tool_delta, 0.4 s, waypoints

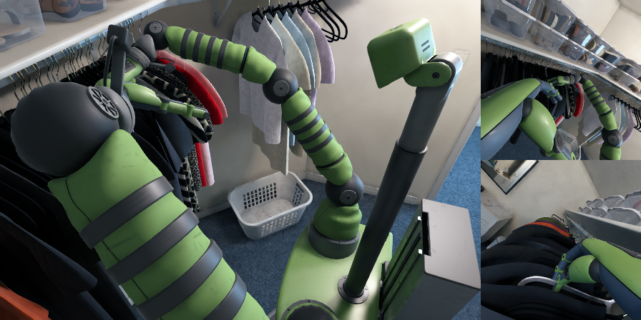R -379 440 726, -47 86 -19, -35 -39 -85, 1, tips 14 33 146, 23 48 144, 6 51 144. L -129 247 430, 47 53 70, 84 -2 -55, 118, tips 15 27 141, 23 -110 144, 6 -110 144. Camera 1948, -3 66 75, 100 5 0

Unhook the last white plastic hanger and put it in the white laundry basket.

R499503493498490496499t502523497i496487494m499491496 L500500500500500500500
